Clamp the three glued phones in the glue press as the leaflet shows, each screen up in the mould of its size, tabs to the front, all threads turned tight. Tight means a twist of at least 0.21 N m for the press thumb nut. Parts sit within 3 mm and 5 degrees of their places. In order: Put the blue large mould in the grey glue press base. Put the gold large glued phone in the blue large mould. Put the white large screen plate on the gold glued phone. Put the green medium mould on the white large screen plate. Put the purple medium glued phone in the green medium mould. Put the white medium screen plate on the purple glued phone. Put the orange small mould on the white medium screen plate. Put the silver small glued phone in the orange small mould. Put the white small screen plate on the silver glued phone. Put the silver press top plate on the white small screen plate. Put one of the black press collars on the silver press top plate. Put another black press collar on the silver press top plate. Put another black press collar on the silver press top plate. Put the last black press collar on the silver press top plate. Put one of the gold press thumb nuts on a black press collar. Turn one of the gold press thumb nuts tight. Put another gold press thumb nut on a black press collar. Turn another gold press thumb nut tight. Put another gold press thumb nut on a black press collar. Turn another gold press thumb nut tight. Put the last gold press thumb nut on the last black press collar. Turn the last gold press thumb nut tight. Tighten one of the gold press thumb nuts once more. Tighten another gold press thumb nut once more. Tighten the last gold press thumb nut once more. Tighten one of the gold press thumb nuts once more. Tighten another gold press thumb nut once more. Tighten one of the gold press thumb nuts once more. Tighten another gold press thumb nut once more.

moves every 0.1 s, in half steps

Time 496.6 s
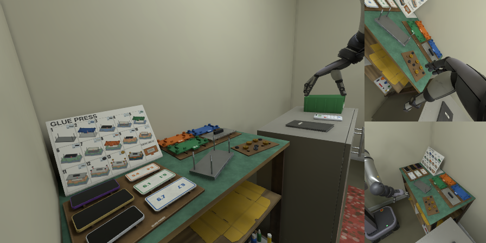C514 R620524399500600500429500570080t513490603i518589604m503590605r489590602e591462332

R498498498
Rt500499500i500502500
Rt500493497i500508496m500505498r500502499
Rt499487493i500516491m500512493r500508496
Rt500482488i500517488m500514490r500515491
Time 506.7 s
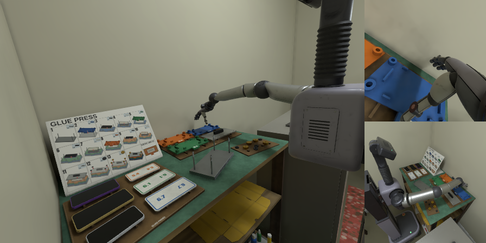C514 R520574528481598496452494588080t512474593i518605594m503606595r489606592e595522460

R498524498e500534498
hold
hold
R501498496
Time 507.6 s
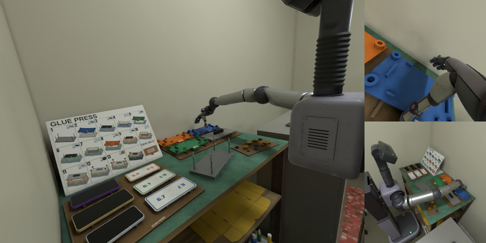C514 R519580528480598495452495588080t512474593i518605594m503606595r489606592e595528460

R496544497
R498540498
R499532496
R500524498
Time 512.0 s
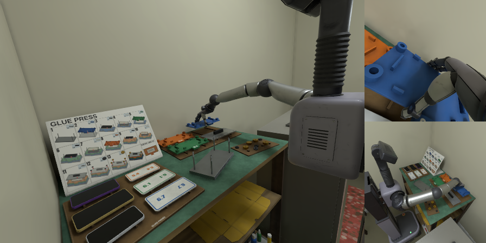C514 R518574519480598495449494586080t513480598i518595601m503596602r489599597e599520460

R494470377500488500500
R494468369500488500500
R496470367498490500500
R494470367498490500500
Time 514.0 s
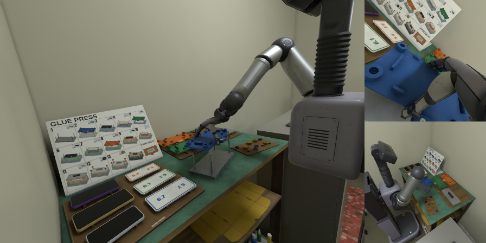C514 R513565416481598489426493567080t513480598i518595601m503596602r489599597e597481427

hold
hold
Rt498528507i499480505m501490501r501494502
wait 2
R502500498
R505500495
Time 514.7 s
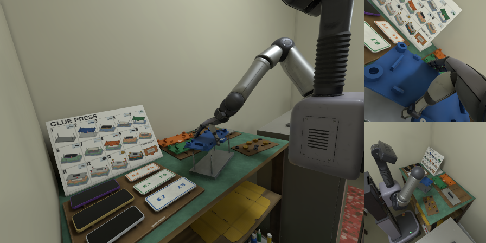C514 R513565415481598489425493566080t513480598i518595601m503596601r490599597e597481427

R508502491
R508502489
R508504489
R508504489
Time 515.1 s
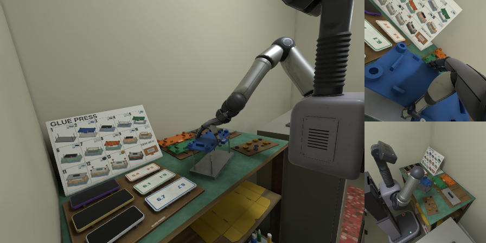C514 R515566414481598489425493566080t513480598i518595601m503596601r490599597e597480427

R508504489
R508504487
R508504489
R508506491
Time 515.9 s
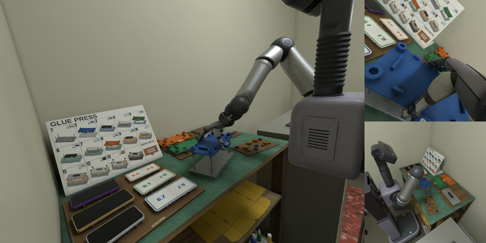C514 R517569411481597489425493566080t513480598i518595601m503596601r490599597e596481426

R500512500
R500512500
R500512500
R500512498
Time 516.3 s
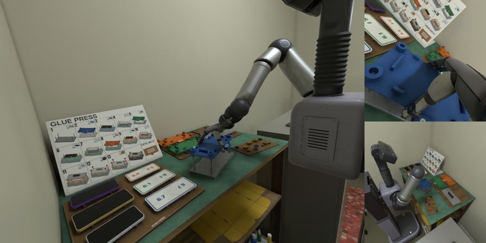C514 R517572412481597489425493566080t513480598i518595601m503596601r490599597e594482427

R500512498
R500512498
R500512500
R500512500
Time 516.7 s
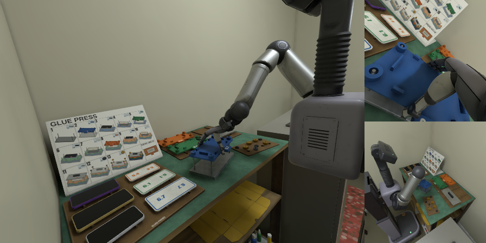C514 R517574411481597489425493566080t513480598i518595601m503596601r490599597e593483427

R500512500
R500512498
R500512498
R500496498
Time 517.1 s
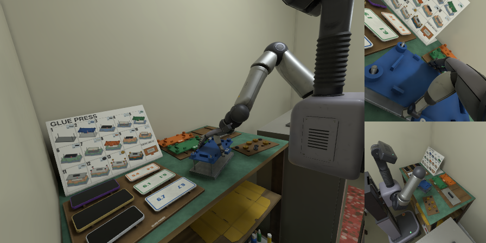C514 R517576411481597489425493566080t513480598i518595601m503596601r490599597e591484428

hold
hold
hold
Rt498527507i499481505m501490502r501493503
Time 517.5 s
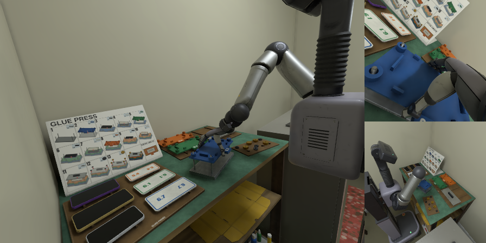C514 R517575411481597489425493566080t513480598i518595601m503596601r490599597e592484428

hold
hold
R498500500500502500500
R498502500
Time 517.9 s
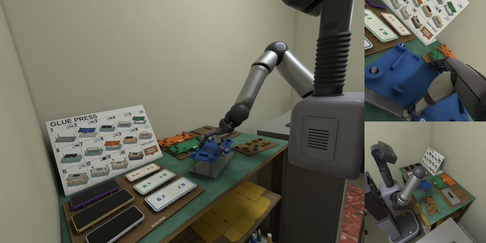C514 R517576412481597489425493566080t513480598i518595601m504596601r490599597e591484428

R498506498
R500510498498500500500
R500512498
R500512500
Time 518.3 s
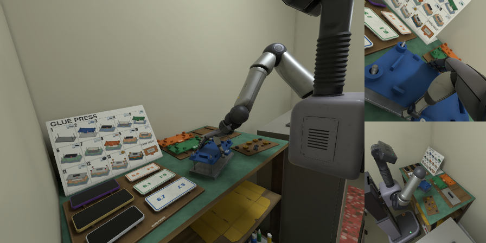C514 R517578411481597488425494566080t513480598i518595601m504596601r490599597e590485429

R500512500
R500512500
R500512498
R500512498
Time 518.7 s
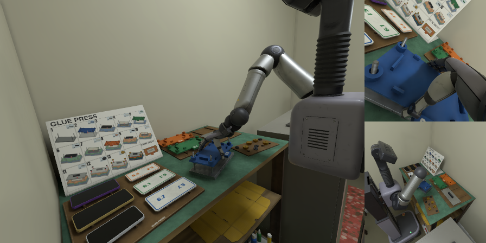C514 R517580411481597488425494566080t513480598i518595601m504596601r490599597e589486429

R500512498
R500512500
R500512500
R500512498
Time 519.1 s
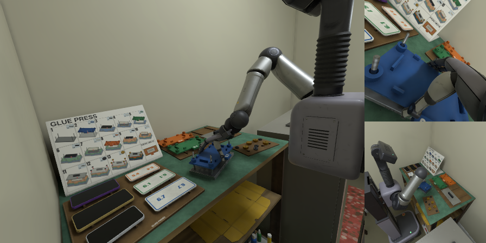C514 R517582411481597488425494566080t513480598i518595601m504596601r490599597e587488430

R500510498
R500510498
R500512500
R500512500
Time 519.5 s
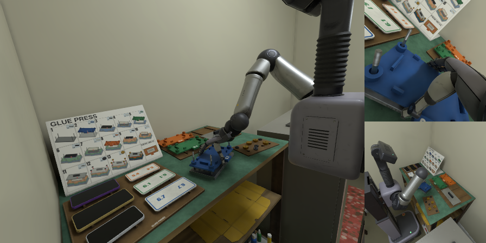C514 R517585411481597488425494566080t513480598i518595601m504596601r490599597e586489431

R500512500
R500512498
R500512498
R500510498
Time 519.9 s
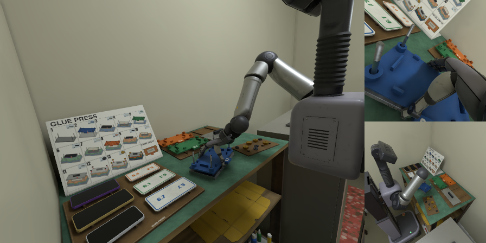C514 R517587411481597488425494566080t512480598i518595601m504596601r490599597e584491432

Rt499527507i499482505m500490502r500492503
hold
R500502500502500500500
hold
hold
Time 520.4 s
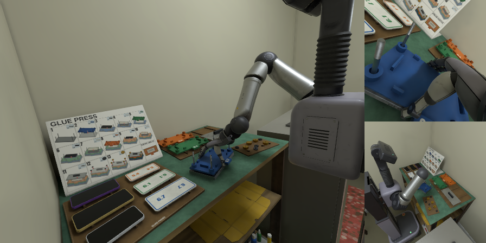C514 R517588411481597488425493566080t513480598i517595601m503596601r489598598e584491432

R500498500500500500500
hold
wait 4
R500500498t499517506i500489504m501494502r501495502
Rt500503501i500498501m500499500r500499500
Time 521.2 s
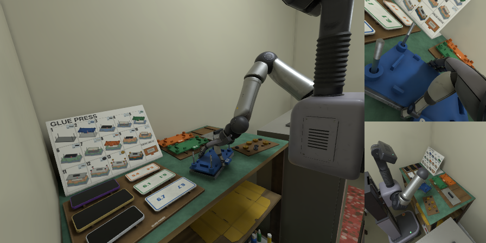C514 R517587411481597488425494566080t513480598i518595601m503596601r489598598e584491432

Rt499499499i500501499m500501499r500501499
Rt500498498i500502498m500502498r500502498
R498500500t499496497i500502498m500503497r500503498
Rt499494496i500507495m500506496r500505496
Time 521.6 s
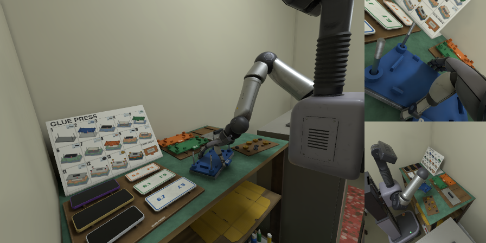C514 R517588411481597488425494566080t513477596i518598599m503599599r489601595e584491432

Rt499496497i500507495m500506496
hold
Rt500501500r500501500
hold
hold
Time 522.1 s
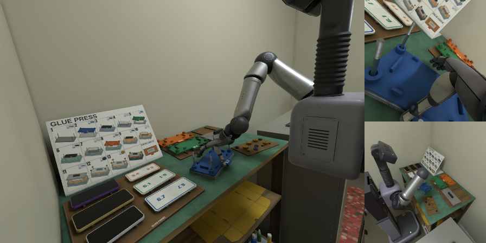C514 R517588411481597488425493566080t513474594i518605594m503605595r489606592e584492432

Ri500499500
R500492498
R500476498
R500452498
R500424498
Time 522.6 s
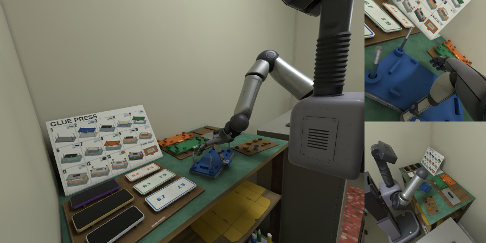C514 R517585411481597488425493566080t513474594i518604594m503605595r489606593e586489431

R500406498
R500398498
R500406498
R500426498
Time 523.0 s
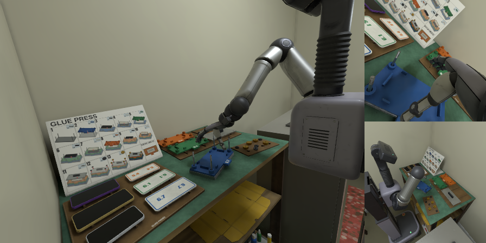C514 R517567411481597488425493566080t513474594i518604594m503605595r489606593e597480426

R500450498
hold
R498490500
hold
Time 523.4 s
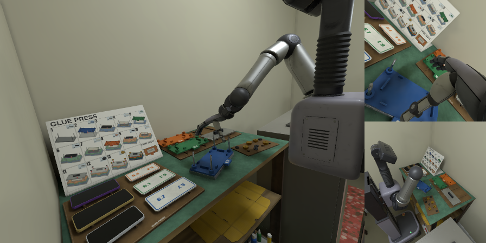C514 R517561411481597488425494566080t513474594i518604594m503605595r489606593e601478425

hold
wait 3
R500502500
R500502502
hold
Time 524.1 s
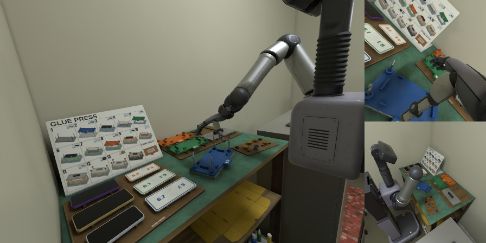C514 R517561411481597488425493566080t513474594i518604594m503605595r489606593e601478425

hold
hold
hold
B499503500
B496511500
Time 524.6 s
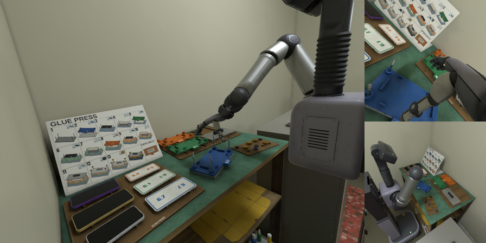C514 R517561411481597488425494566080t513474594i518604594m503605595r489606593e601478425

B493520499
R497498493502500500500 B489529499
R497498493 B486537499
B484544499
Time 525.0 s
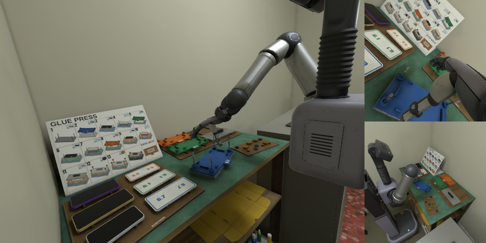C514 R510561401480597488425493566080t513474594i518604594m503605595r489606593e594478414

B482550499
R498500498 B480555499
B479559499
B478562499
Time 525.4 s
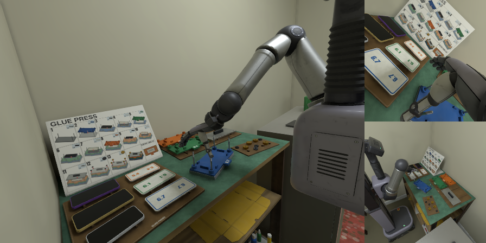C514 R500561382480597488426493566080t513474594i518604594m503605595r489606593e582478392

B477563499
B477563499
B477562498
B478560498
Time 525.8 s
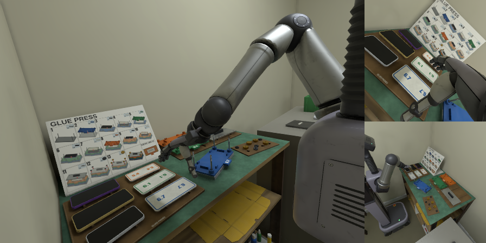C514 R483561353480597488426493567080t513474594i518604594m503605595r489606593e567478366

B480556499
B481552499
B483546499
B486539499
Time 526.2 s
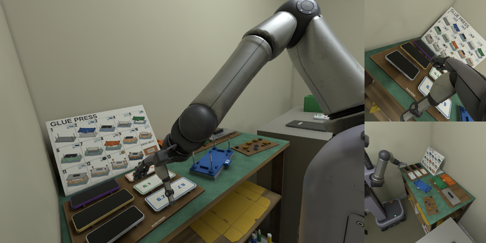C514 R470561332480597489426493567080t513474594i518604594m503605595r489606593e555478345

B489531499
B492523500
B495514500
hold
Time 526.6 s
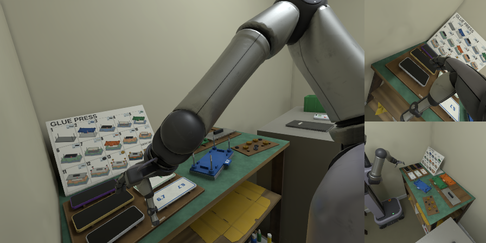C514 R464561322480597489426493567080t513474594i518604594m503605595r489606593e549478335

hold
hold
hold
hold
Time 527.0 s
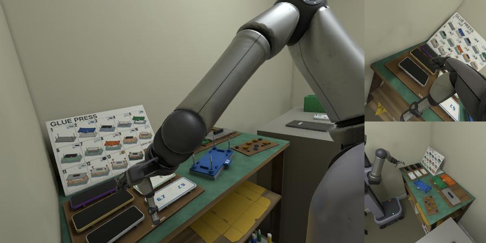C514 R465561323480597489426493567080t513474594i518604594m503605595r489606593e549478335

R484506511500500498500t500502502i500498502m500496503r500494504
R466514528501502496500t500508506i500490507m500488508r500486508
R442526550503504494500t500510507i500490507m500488508r500487508
R423534563503504492500t500509505i500489507m500488506r500489506
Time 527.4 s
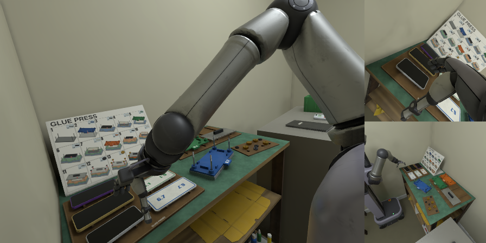C514 R460563327482598489427494568080t513480599i518597600m503596602r489594600e544480336

R413540574504504491500t500506503m500495503r500495502e426554525
R408542579504504491500t500507503i500495503m500495502r500497501e426566529
R408542581504504491500t500506503i500498501m500501500e426574527
R408542581504506491500t500516504i500493502m500497500e427582523
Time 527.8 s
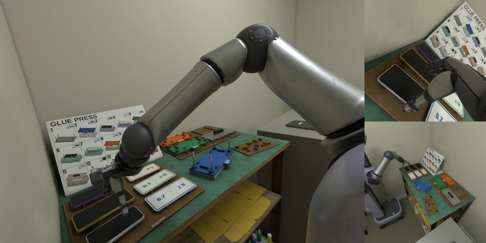C514 R444571341488599491428497570080t513489603i518590604m503590605r489589602e531491341

R411540577504504491500t500504501i500497501m500498500e429588520
R418538572503504492500t500514503i500492502m500494501e435590512
R435530557503504494500t500494499i500504499m500500501e448576505
R452520542503504496500m500501500e462560499
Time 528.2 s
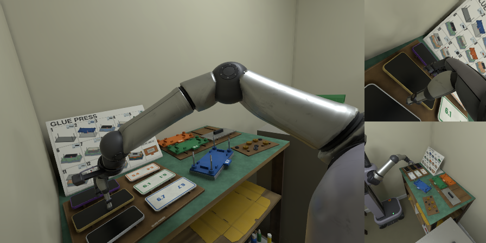C514 R429578354493600493430500571071t513499606i517581607m503586606r489589602e520507344

R474510522502502498500
hold
R498500502
hold
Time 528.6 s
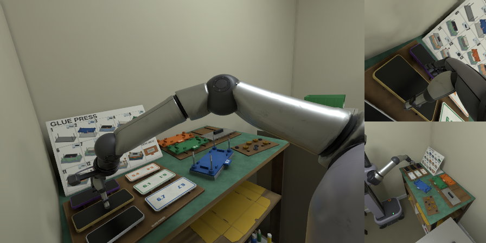C514 R426579357494600494431500572080t512491604i518588605m503588605r489589602e517511343

hold
R500498498
hold
R500496498
R500496498
R500496498
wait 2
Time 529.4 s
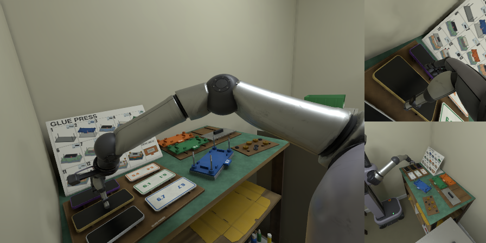C514 R426579357494600494431500572080t512491604i518588605m503588605r489589602e517511343

R503512496
R503524496
R501532496
R501530496
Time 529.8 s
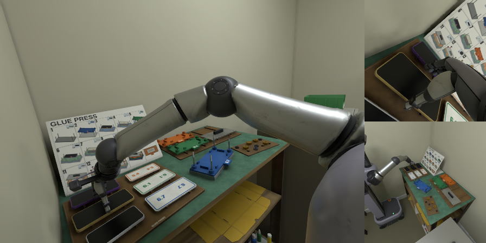C514 R426583356494600494431500572080t512491604i518588605m503588605r489589602e516512343

R500526498
R502522498
hold
R500506498
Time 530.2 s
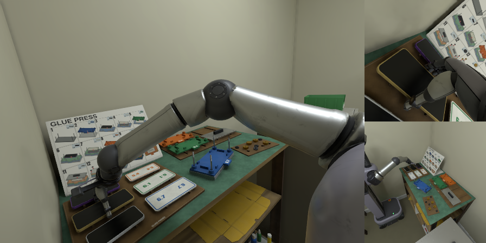C514 R426587356494600494431500572080t512491604i518588605m503588605r489589602e515514343

hold
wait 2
Rt500508501i500495501m500495500r500492500
Rr500490500
Ri500495500m500495500r500495500
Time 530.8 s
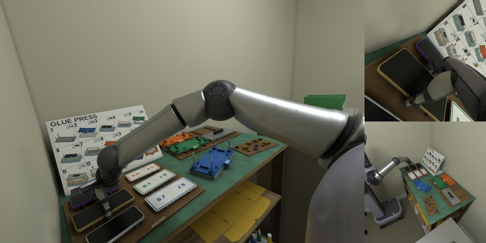C514 R426587356494600494431500572076t513496604i517584606m503585605r489583602e515514343

Rt500499500i500501500m500495500r500501500
Rm500495500
Rt500510501i500496501m500498500r500499500
Rt500521501i500489501m500497500
